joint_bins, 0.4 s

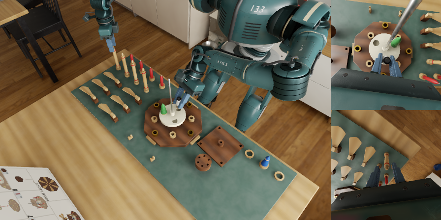R joints 121 70 -123 97 -80 85 -112, 443 -413 148, 0 1 -100, -70 -71 -1, 34. L joints 100 18 -107 115 61 -75 95, 444 5 103, 50 -6 -86, -16 -99 -2, 20. Torso joints 399. Base. Camera 864 421 833, -39 -46 -79, -72 69 -5

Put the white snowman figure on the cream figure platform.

128 128 128 128 128 128 128 80 124 126 125 127 122 128 130 1 128 128 128 128
